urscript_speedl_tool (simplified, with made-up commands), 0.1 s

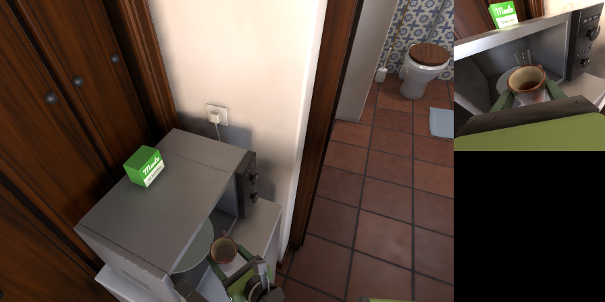R -70 702 328, -56 36 75, 80 0 59, 67. Camera 853, -6 69 72, 100 8 0

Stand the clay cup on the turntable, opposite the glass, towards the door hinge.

speedl(in_tool([-0.096, 0.000, 0.037, 0.00, 0.00, 0.00]), a=5)
rq_move(129)
